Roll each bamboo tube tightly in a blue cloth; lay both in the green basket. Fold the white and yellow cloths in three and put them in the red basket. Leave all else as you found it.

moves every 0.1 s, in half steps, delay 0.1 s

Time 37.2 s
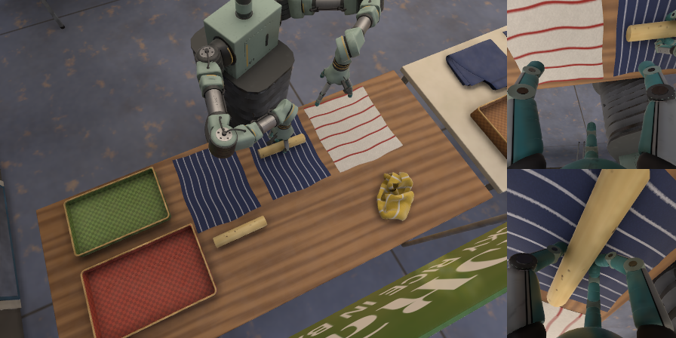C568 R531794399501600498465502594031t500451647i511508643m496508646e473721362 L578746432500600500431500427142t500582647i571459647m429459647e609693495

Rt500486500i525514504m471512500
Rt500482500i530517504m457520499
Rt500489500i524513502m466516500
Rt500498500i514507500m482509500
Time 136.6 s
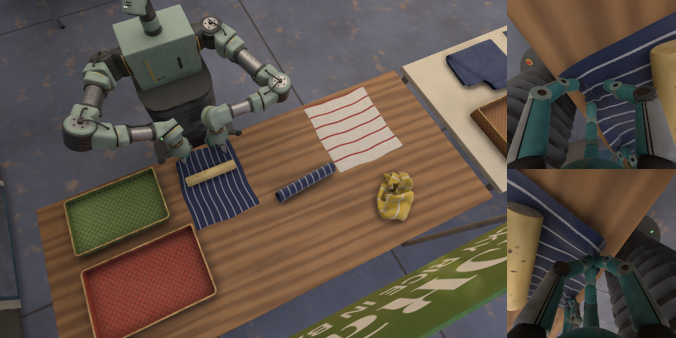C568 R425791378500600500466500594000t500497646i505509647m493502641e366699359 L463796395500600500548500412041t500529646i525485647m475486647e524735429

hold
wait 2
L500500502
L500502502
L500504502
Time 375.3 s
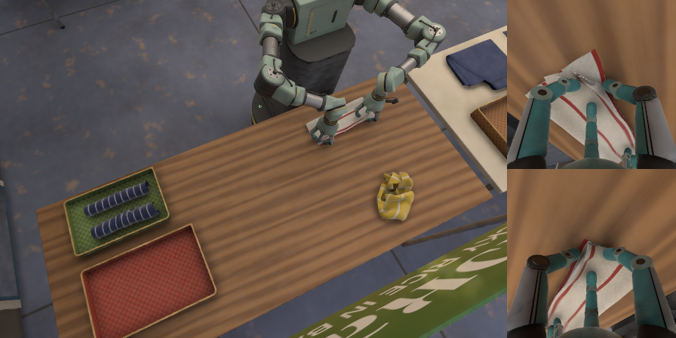C568 R579797406501600499453501588040t500472647i524514647m476514647e514713419 L633796435500600500547500412040t500528647i524487646m476486647e682728485

hold
R500502502 Li501499501
hold
Ri500499500
Rm499500500
hold
Rt500504500i497498500m503498500 Lt500496500i498502501m504502500
Rt500505500i496498500m504498500 L502502502t500495500i497502501
Rt500505500m504498500 Lt500495500i496502500m505503500
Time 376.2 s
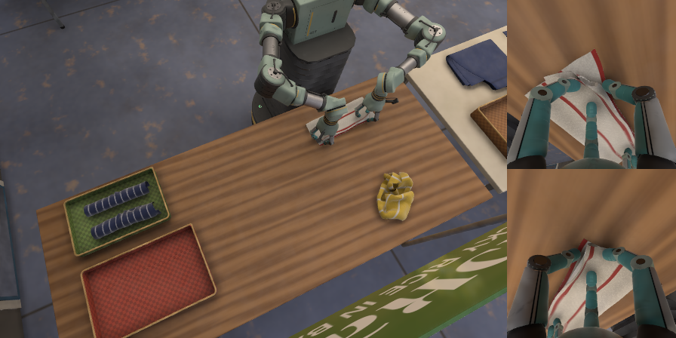C568 R580797406500600499453501588037t500474647i523513646m477513646e514714419 L633796435500600500547500412037t500526647i523486647m477487647e682728485

Rt500505500i497498501m504498500 Lt500495500i496503500m505503500
Rt500505500i497498501m504498500 L500502502t500495500i496503500m505503500
Rt500505500i497498500m504498500 Lt500495500i496503500m505503500
Rt500505500i496498500m505497500 Lt500495500m505503500
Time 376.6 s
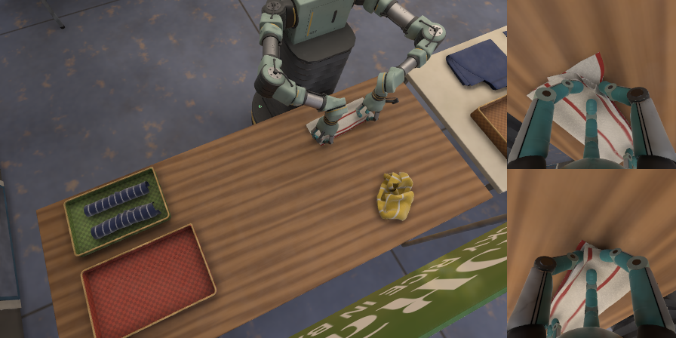C568 R580797406500600499453501588027t500480647i520511647m480511647e514714419 L633796435500600500547500412026t500521647i519489646m482490647e682728485

Rt500505500i496498500m505497500 Lt500494500i496502501m505503500
Rt500505500i496498500m506497499 L500504502t500494499i496502500m506503499
Rt500505500i495498500m506497499 Lt500494499i496503500m507504499
Rt500505500i495498500m502500499 Lt500494500i495504500m507504499
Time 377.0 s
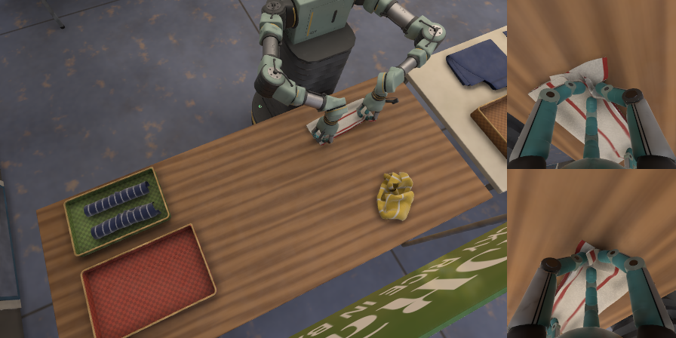C568 R580797406501600500453501588019t500486647i517509647m483509647e514714419 L633796435500600500547500412017t500515647i516490647m485492648e682728485

Rt500506500i495498500 L502502502t500494500m502501499
Rt500506500i496498500 Lt500493499i494503499
Rt500506500i496497500 Lt500496498i497502498m504502498
Rt500507499i496497500 Lt500491495i489507494m512507494
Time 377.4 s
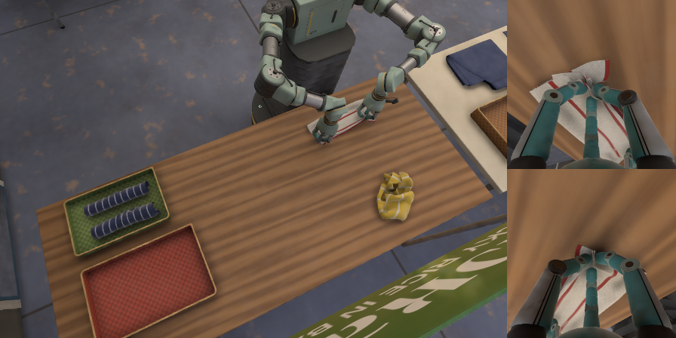C568 R580797406501600499453501588012t500492648i512507647m483510647e514714419 L633796435500600500547500412012t500511648i513492648m486492648e682728485

Rt500507499i498498500 Lt500485492i482511489m520512489
Rt500506497i495496497m505496498 Lt500481489i478514485m524514484
R499502504t500513493i486491492m514491493
Rt500518488i479486486m521487488 Li486513489
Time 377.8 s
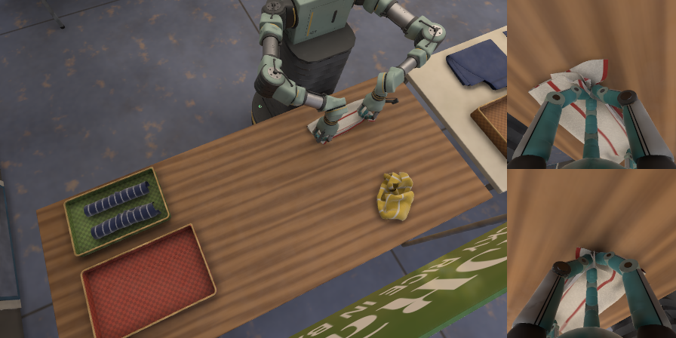C568 R580796406501600499453501588009t500494648i511508647m485509646e514713419 L633796435500600500547500412002t500509646i503493643m491494646e682728485

Rt500520487i477485484m521488487 Lt500483490i489512491
Rt500519488i478485485 L501502504502498500500
Rm518490489
R496502501
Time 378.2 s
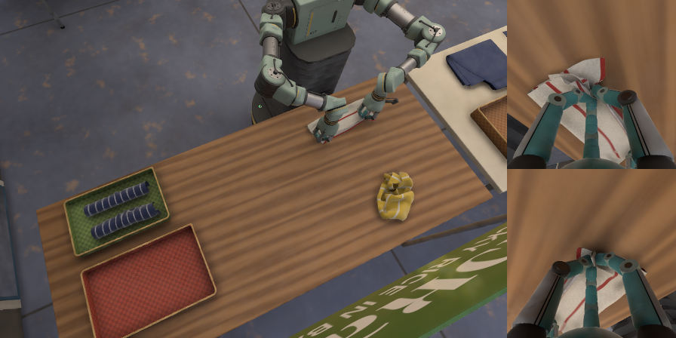C568 R580797406501600500453501588004t500495647i510508646m489506645e514714419 L633797435500600500547500412001t500509646i500493642m491495646e682728485

L501504504500500500500
hold
hold
R496504499 L502502502
